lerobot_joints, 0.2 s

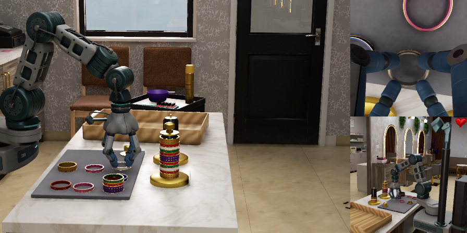R joints 27 -18 14 114 0 52 -72, 550 -128 938, 0 0 -100, 46 89 0, 39, tips 0 -29 156, 29 0 155, 0 28 156, -29 0 156. Torso joints 592. Base. Camera 983 -1840 1494, -15 96 -23, 99 15 0
{"j1.pos": 26.6, "j2.pos": -17.7, "j3.pos": 14.2, "j4.pos": 114.3, "j5.pos": 0.0, "j6.pos": 51.5, "j7.pos": -71.7, "grip.pos": 24, "thumb_x.pos": 0.0, "thumb_y.pos": -29.4, "thumb_z.pos": 155.8, "index_x.pos": 29.0, "index_y.pos": 0.0, "index_z.pos": 155.4, "middle_x.pos": 0.0, "middle_y.pos": 28.3, "middle_z.pos": 155.8, "ring_x.pos": -28.7, "ring_y.pos": 0.0, "ring_z.pos": 155.7, "t1.pos": 592.4, "forward.pos": 0.0, "left.pos": 0.0, "turn_left.pos": 0.0}

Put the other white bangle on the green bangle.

{"j1.pos": 29.4, "j2.pos": -16.1, "j3.pos": 14.7, "j4.pos": 109.2, "j5.pos": 0.0, "j6.pos": 56.1, "j7.pos": -76.1, "grip.pos": 15, "thumb_x.pos": 0.0, "thumb_y.pos": -24.8, "thumb_z.pos": 154.1, "index_x.pos": 20.5, "index_y.pos": 0.0, "index_z.pos": 152.3, "middle_x.pos": 0.0, "middle_y.pos": 18.8, "middle_z.pos": 151.9, "ring_x.pos": -19.3, "ring_y.pos": 0.0, "ring_z.pos": 152.0, "t1.pos": 592.5, "forward.pos": 0.0, "left.pos": 0.0, "turn_left.pos": 0.0}
